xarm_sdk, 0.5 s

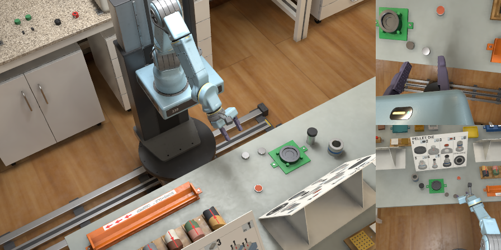R 579 -8 146, 62 12 -78, 27 -96 6, 58. Camera 1551 -581 1649, -57 25 -78, 48 87 -8
arm.set_servo_cartesian([579.5, -8.0, 146.1, 175.4, -38.7, 18.6])
arm.set_gripper_position(685)

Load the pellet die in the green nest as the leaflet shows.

arm.set_servo_cartesian([587.3, 3.7, 126.6, 177.1, -40.9, 13.7])
